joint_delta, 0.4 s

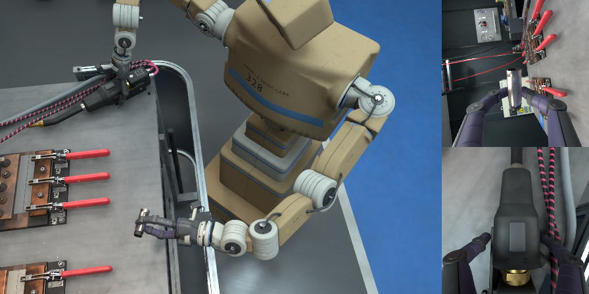R joints 5 110 -6 130 -62 -7 -119, 341 -491 27, 35 -12 -93, -33 -94 -1, 86, tips 0 -51 146, 0 51 147. L joints 78 2 -26 34 -52 8 22, 670 -21 191, 47 -88 -8, 3 11 -99, 14, tips 0 15 145, 0 -16 146. Torso joints 337. Camera 823 324 1163, -41 -29 -87, -60 80 2

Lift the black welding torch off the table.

R502496496498502499497487t500508500i500495500 L501499499499500500500486t500470483i500545468
